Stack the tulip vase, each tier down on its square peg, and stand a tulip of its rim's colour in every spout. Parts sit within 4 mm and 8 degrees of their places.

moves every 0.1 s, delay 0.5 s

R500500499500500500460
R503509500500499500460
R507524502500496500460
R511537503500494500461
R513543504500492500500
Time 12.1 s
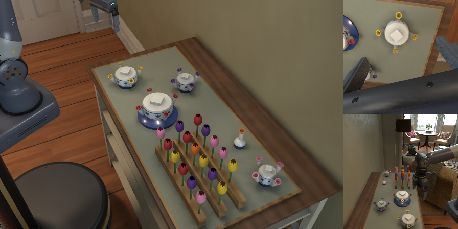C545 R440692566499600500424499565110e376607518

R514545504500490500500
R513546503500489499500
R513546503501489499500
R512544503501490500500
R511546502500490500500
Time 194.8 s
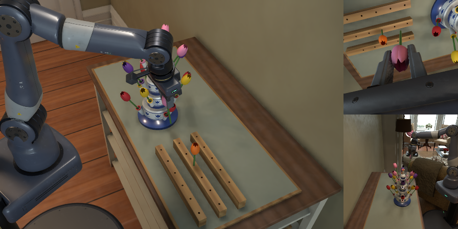C545 R500681449509597524446485583025e412607437

R481488548505497498500
R483495547505498498500
R488504540504498499500
R494513529
R499515516
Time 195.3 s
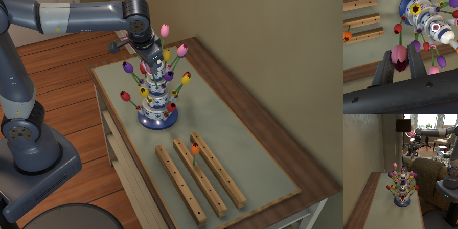C545 R489670471511594532441480579025e400605439

R500508506501500499500
hold
hold
R501500499
hold
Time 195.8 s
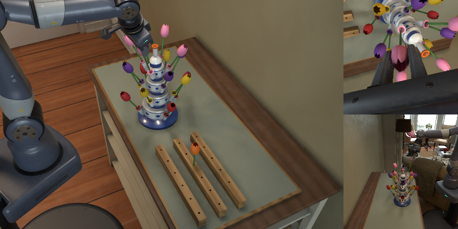C545 R482672491512592538438477575025e396605439

hold
R501501499
R502501499
hold
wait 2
R500504502
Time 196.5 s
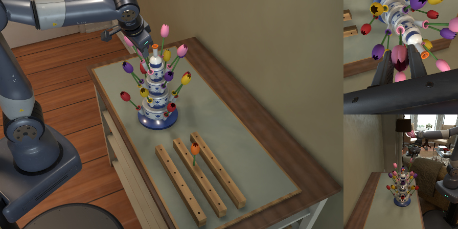C545 R482673492513591539438477575025e397605439

R501509505499500500500
R502516507
R503521509
R503521509
R503517507
R502510504
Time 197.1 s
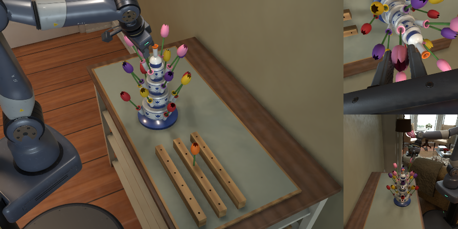C545 R482674492513591539438477575025e397605439

hold
hold
hold
hold
R499500500500500501517
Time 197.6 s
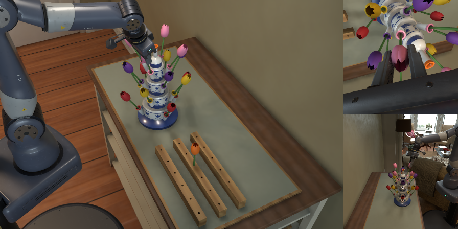C545 R484683496513592538438478575025e402605442

hold
hold
hold
hold
hold
R499492496
